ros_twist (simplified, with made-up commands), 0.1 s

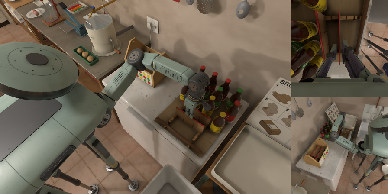R 521 -394 145, 0 0 -100, -99 16 0, 13. Base. Camera 42 -525 945, 44 40 -81, 58 -81 -8

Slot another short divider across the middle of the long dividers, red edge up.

twist: {linear: {x: -0.002, y: 0.008, z: -0.066}, angular: {x: 0.00, y: 0.00, z: 0.00}}
gripper: {position: 0.013}
cmd_vel: {linear: {x: 0.000, y: 0.000}, angular: {z: 0.00}}
